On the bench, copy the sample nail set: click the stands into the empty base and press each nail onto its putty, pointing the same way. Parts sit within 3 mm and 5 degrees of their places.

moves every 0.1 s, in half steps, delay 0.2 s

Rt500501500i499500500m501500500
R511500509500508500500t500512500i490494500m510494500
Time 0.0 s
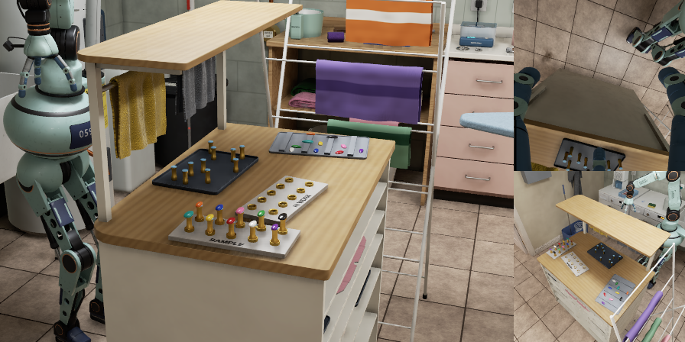C521 R350631748500600500551500586142t500418647i571541647m429541647e346531826

R532500522500522500500
R548500536500536500500t500511499i491495499m509495499
R556500546500546500500t500507499i491495499m509495499
R558500553500550500500t500506500i490495500m510495500
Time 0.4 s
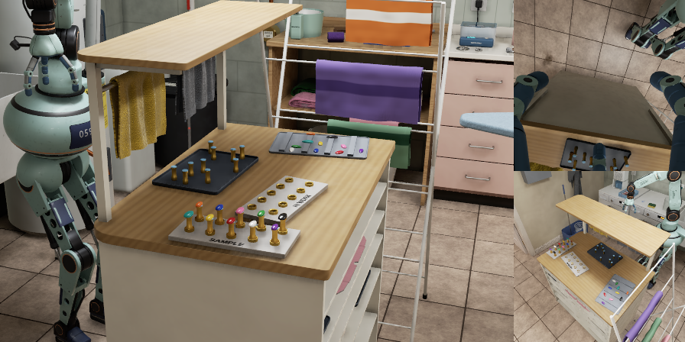C521 R354631751500600500560500580126t500429647i561535647m439535647e346531828

R557500555500550500500t500505500i490494500m510494500
R552500555501550498500t500506500i489494500m511494500
R547498557501550498500t500507500i490494500m510494500
R543498558503550499500t500508500i490494500m510494500
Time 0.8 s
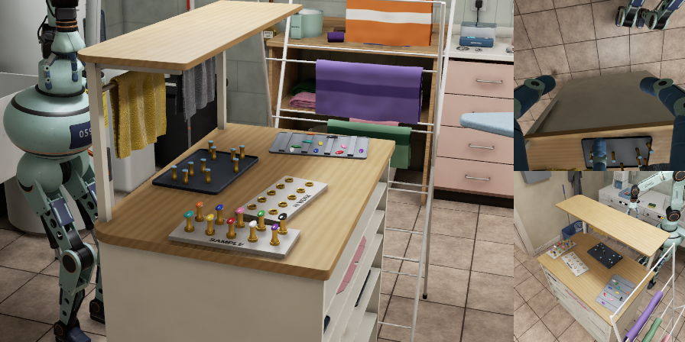C521 R367631763499600499585501552104t500437647i551529647m449529647e347529837

R539500561503550499500t500508500i490494500m510494500
R537500562500552500500t500508500i490494500m510494500
R534500563500552500500t500509500i490494500m510494500
R530500561501550498500t500510500i490494500m510494500
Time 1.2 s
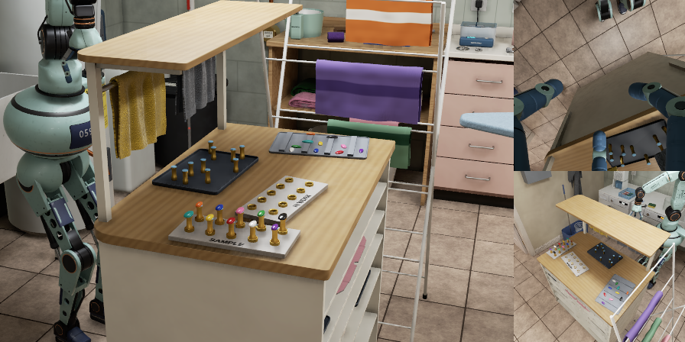C521 R376631776500600499599500516080t500446646i539523647m461523647e345527845

R528500562501550498500t500512500i490494500m510494500
R521500562503550499500t500512500i496497500m504497500
R517500562503550499500t500512500i496497500m504497500
R514500563501552498500t500512500i497498500m503498500
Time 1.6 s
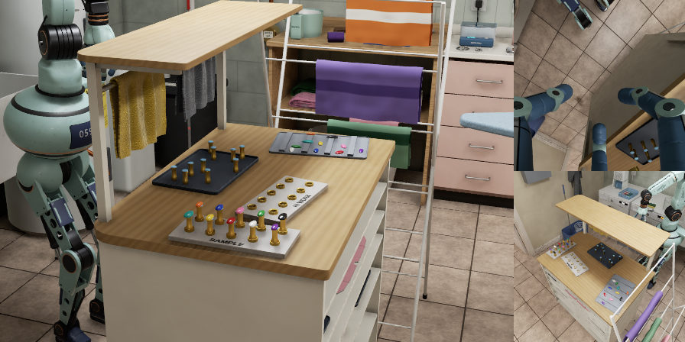C521 R382631790500600499598500478054t500459647i528516647m472516647e341526853

R512500564500552500500t500503499i494497498m506497498
R508500558502548501500t500510496i483491493m517491493
R506500553503546499500t500504499i495498498m505498498
R503500538501534498500t500511497i490495496m510495496
